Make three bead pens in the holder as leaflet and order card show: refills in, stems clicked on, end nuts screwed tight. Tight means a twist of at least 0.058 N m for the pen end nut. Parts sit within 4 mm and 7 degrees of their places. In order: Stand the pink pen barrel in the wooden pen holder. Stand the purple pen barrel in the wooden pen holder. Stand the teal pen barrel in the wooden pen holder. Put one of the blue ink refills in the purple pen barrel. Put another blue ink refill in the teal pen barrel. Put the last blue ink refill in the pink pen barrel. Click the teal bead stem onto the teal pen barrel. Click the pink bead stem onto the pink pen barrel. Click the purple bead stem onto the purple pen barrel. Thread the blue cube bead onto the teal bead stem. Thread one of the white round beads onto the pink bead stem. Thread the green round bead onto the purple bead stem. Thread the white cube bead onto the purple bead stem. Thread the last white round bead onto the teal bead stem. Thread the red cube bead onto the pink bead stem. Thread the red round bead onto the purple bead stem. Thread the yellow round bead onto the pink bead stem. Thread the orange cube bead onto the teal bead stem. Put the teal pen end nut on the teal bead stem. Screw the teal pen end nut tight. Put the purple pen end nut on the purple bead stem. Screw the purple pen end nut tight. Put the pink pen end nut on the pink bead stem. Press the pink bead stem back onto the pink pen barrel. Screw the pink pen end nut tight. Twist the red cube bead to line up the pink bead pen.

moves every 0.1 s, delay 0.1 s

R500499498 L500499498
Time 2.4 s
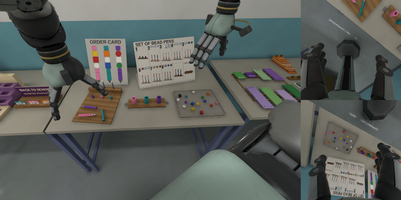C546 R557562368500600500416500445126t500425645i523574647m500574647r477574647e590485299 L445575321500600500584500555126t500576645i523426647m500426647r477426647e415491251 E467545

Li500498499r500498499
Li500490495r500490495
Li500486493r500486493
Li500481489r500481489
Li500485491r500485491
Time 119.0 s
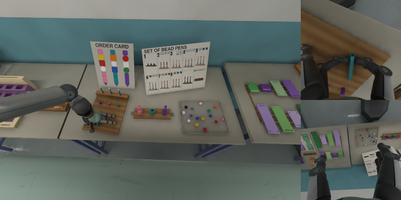C559 R628557312500600500400500504126t500425645i523574647m500574647r477574647e614480238 L421688320500600500402500478011t500517628i523401633m500489630r477403634e371579280 E502559

Li500506505r500505504
hold
Lt500497499i500507505m500505498
Li500505504r500504503
hold
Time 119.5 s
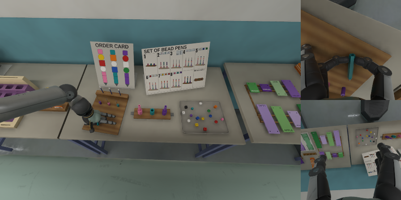C559 R628557313500600500400500504126t500425645i523574647m500574647r477574647e614480238 L421688320501600501402501478010t500516628i523404635m500489630r477404635e371579279 E502559

L499495499500500501500
L498486498
L498485499
L499491499
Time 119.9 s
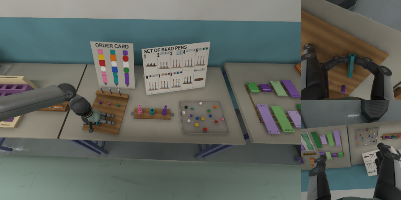C559 R628557312500600500400500504126t500425645i523574647m500574647r477574647e614480238 L420686320501600501402501478010t500516629i523408638m500489630r477408638e370578278 E502559

L500500499501500500500
L500509500
L500511499
L500506499
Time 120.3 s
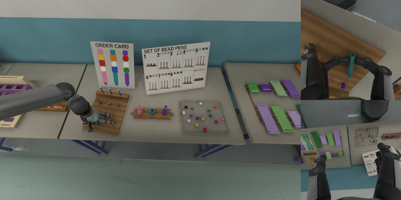C559 R628557312500600500400500504126t500425645i523574647m500574647r477574647e614480238 L420684320501600501402501478010t500516629i523408638m500489630r477409639e370578278 E502559

hold
hold
hold
L500501499
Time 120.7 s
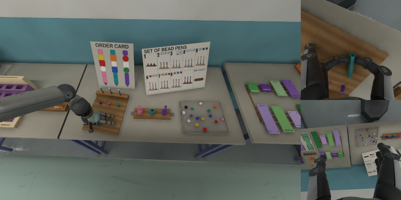C559 R628557312500600500400500504126t500425645i523574647m500574647r477574647e614480238 L420687320501600501402501478010t500516629i523408638m500489630r477409639e370578278 E502559

L500503499
L500504499
L500498499
hold
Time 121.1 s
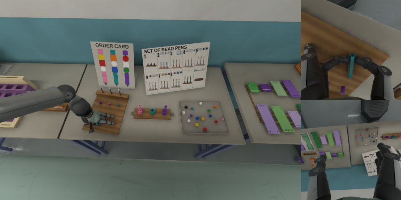C559 R628557312500600500400500504126t500425645i523574647m500574647r477574647e614480238 L420688320501600502402502478010t500516629i523408638m500489630r477409638e370579278 E502559

hold
hold
L500500499500500501500
hold
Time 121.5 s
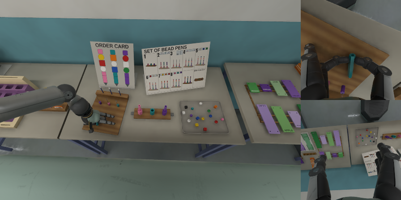C559 R628557312500600500400500504126t500425645i523574647m500574647r477574647e614480238 L420687320501600501402501478010t500516629i523408638m500489630r477409639e370579278 E502559

Lt500498499m500502499
Lt500501500m500501500
Lm500499500
Lt500501500
Lt500501500m500499500
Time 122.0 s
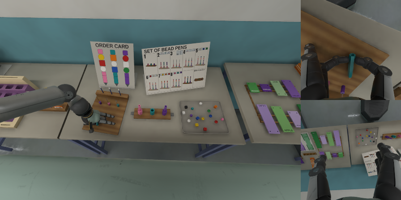C559 R628557312500600500400500504126t500425645i523574647m500574647r477574647e614480238 L420687320500600501402501478011t500517629i523408638m500489631r477409639e370579278 E502559

Lt500502500m500499500
Lt500505500i500499500m500495500
Li500498499m500493500r500494496
Lt500503500i500491493r500495496
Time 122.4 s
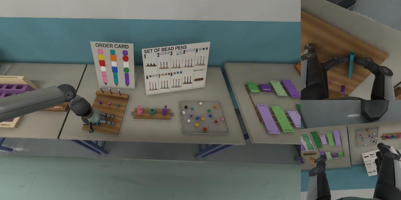C559 R628557312500600500400500504126t500425645i523574647m500574647r477574647e614480238 L420687320500600501402501478014t500519629i523408638m500487631r477409639e370579278 E502559

Lt500501500i500492494m500496500r500490492
Li500493494
Li500495496
L500496499r500498498
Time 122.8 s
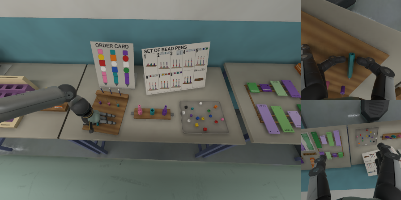C559 R628557312500600500400500504126t500425645i523574647m500574647r477574647e614480238 L420687320500600501402500478024t500522629i523401632m500480631r477400632e371579278 E502559

L500490499
L499483499r500499499
L499477499499500500500r500497497
L499482499
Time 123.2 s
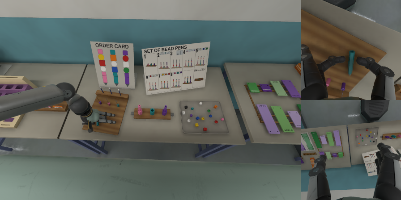C559 R628557312500600500400500504126t500425645i523574647m500574647r477574647e614480237 L420684320500600502402500478024t500522629i523399630m500480631r477400631e370577278 E502559

L500495500499500501500
L500502499
L500502499
hold
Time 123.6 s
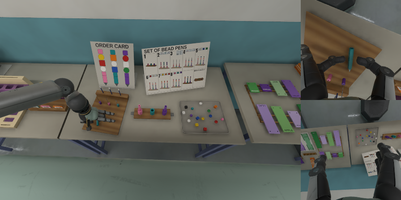C559 R628557312500600500400500504126t500425645i523574647m500574647r477574647e614480238 L420680320499600500402499478024t500522629i523399630m500480631r477400631e370576279 E502559

L500500499
hold
hold
hold
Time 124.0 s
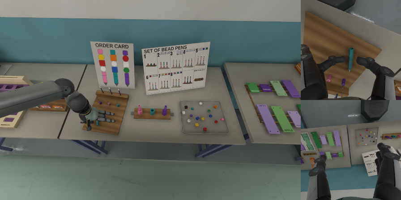C559 R628557312500600500400500504126t500425645i523574647m500574647r477574647e614480237 L420680320499600500402499478024t500522629i523399630m500480631r477400631e370576279 E502559

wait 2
L500500499
L500503499
L500505499
L499505499
L499505499
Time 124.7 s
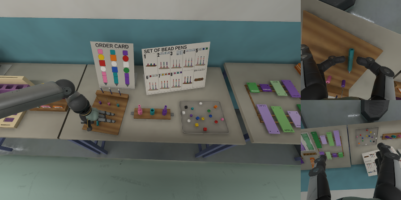C559 R628557312500600500400500504126t500425645i523574647m500574647r477574647e614480238 L420682320499600500402499478024t500522629i523399630m500480631r477400631e370577279 E502559

L500505499
L500505499
L500505499
L500505499
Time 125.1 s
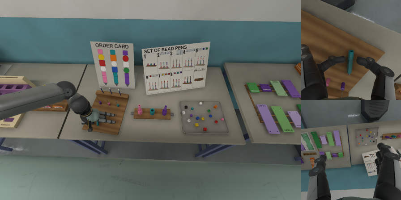C559 R628557312500600500400500504126t500425645i523574647m500574647r477574647e614480238 L420684320499600500402499478024t500522629i523399630m500480631r477400631e370578279 E502559

L500505499
L500505499500501499500
L500505499
L499505499500500500500
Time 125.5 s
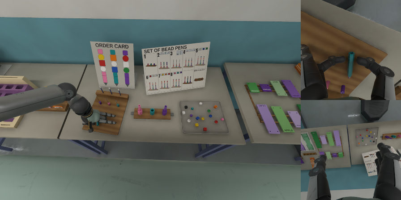C559 R628557312500600500400500504126t500425645i523574647m500574647r477574647e614480238 L420687320500600500402500479024t500522629i523399630m500480631r477400631e371579279 E502559

L500505499
L500504500
L500503500
L500499499
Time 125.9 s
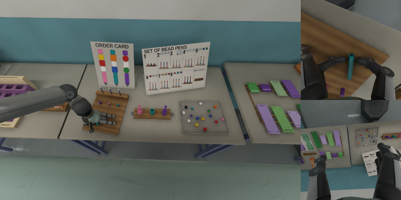C559 R628557312500600500400500504126t500425645i523574647m500574647r477574647e614480238 L420689320500600500402500479024t500522628i523399630m500480630r477399631e371580279 E502559

hold
hold
hold
hold
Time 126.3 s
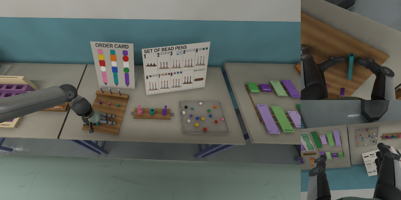C559 R628557312500600500400500504126t500425645i523574647m500574647r477574647e614480238 L420688319500600500402500479024t500522629i523399630m500480630r477399631e371580279 E502559

hold
Lt500498500m500502500r500498498
Lt500495500m500505500
hold
Lt500496500m500505500
Lt500497500m500505500
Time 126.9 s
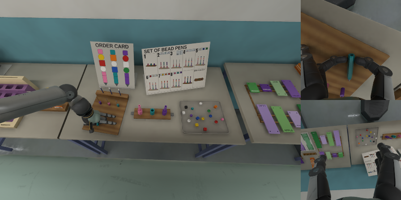C559 R628557312500600500400500504126t500425645i523574647m500574647r477574647e614480238 L420688319500600500402500479016t500518629i523399630m500484631r477400632e371580279 E502559

Lt500497500m500505500
Lt500497500m500505500
L500500500t500500499i500499499m500502499
Lt500499498i500502501m500505497r500501500
Li500505504r500503503
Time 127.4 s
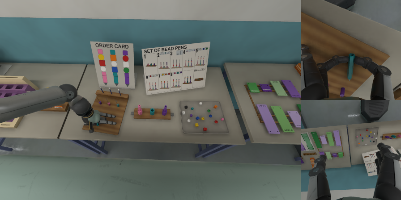C559 R628557312500600500400500504126t500425645i523574647m500574647r477574647e614480238 L420688320500600500402500479011t500516629i523399631m500488631r477400632e371580279 E502559

L499500499t500496499i500506504m500505498r500505504
Li500505504r500505504
Li500504503r500505504
Li500504503m500505498
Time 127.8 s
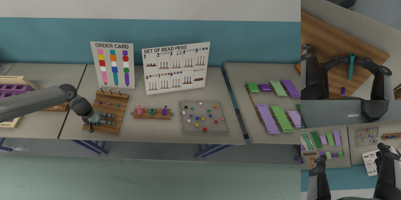C559 R628557312500600500400500504126t500425645i523574647m500574647r477574647e614480238 L420688320500600500402500479010t500516629i523404635m500489630r477403634e371580279 E502559

Lr500504503
L498502498
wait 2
L499491499
L498483498
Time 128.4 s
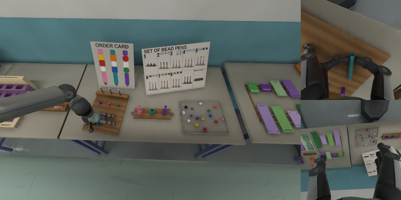C559 R628557313500600500400500504126t500425645i523574647m500574647r477574647e614480238 L420688320501600500402501479009t500516629i523406636m500489631r477405636e371579278 E502559

L499487499
L500496499501500500500
L500505499
L500512499
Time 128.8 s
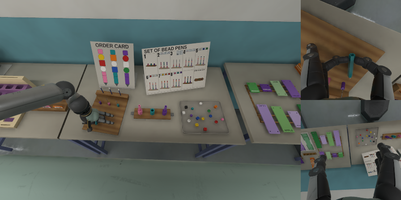C559 R628557312500600500400500504126t500425645i523574647m500574647r477574647e614480238 L420683320500600501402500479009t500516629i523411640m500489631r477408638e370578278 E502559

L500509499
hold
L500500499
hold
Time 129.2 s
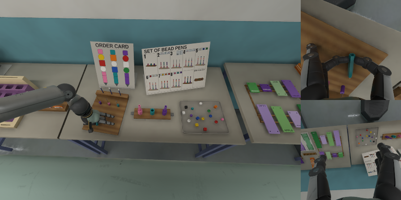C559 R628557312500600500400500504126t500425645i523574647m500574647r477574647e614480238 L420687320500600501402501479009t500516629i523410640m500489631r477408638e370579278 E502559

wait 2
L500501499
L500503499
L500504500
L500498499
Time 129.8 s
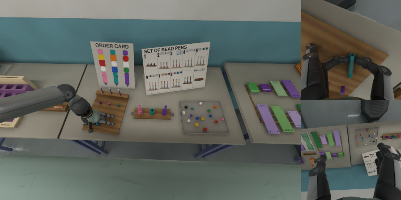C559 R628557312500600500400500504126t500425645i523574647m500574647r477574647e614480238 L420687320501600501402501479009t500516629i523410639m500489631r477408638e370579278 E502559

L500498499
hold
hold
hold
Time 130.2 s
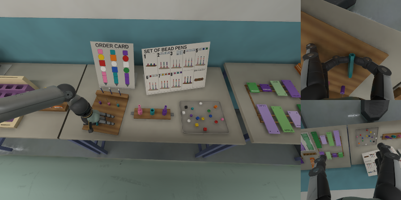C559 R628557313500600500400500504126t500425645i523574647m500574647r477574647e614480238 L420687320501600501402501479009t500516629i523410639m500489631r477408638e370579278 E502559

hold
Lt500498499i500501500m500503499
Lt500499500i500499500m500501500
Lt500501500m500499500
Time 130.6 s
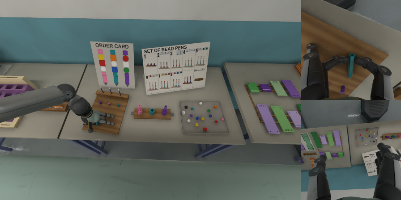C559 R628557312500600500400500504126t500425645i523574647m500574647r477574647e614480238 L420687320501600501402501479010t500516629i523411640m500489631r477408638e370579278 E502559

hold
Lt500502500i500501501m500499499
hold
Lt500504500i500503502m500496500
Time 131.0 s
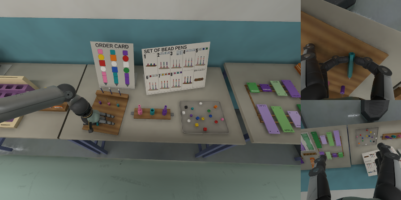C559 R628557312500600500400500504126t500425645i523574647m500574647r477574647e614480238 L420687320501600501402501479012t500517629i523409639m500487631r477408638e370579278 E502559

Lt500505500i500496497m500493500r500495496
Lt500504500i500490493r500494495
Lt500502500r500494495
Li500493494r500494495
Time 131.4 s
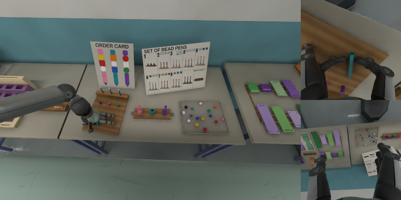C559 R628557312500600500400500504126t500425645i523574647m500574647r477574647e614480238 L420687320500600501402501479023t500521629i523403634m500481631r477404635e370579278 E502559

Li500496496r500495496
L500497499i500496496
L500491499r500498498
L500485499i500498498
